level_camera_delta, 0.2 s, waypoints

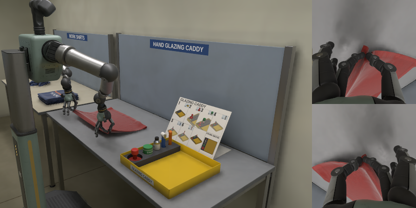R -317 702 1632, 15 98 11, -93 18 -32, 0, tips 0 -13 144, 23 78 145, 0 3 146, -23 78 145. L -674 701 2060, 14 98 11, 51 -16 85, 0, tips 0 13 145, 23 -78 145, 0 -4 147, -23 -78 145. Base. Camera 772, 0 30 95, 100 -1 0

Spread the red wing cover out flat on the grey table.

R474525479495496506500t500524487i500501500m500464472r500500500 L473524478495504506500t500473485i500499500m500538471r500500500 B500500500
